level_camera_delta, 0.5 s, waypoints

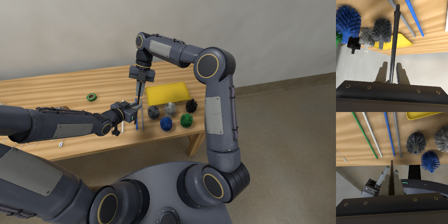R -140 469 426, -24 86 -44, 96 28 3, 9. L -158 522 392, 41 50 76, -88 0 48, 22. Camera 1533, 0 83 56, 100 0 0

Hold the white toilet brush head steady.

R540463507515491495491 L525501499495509505518
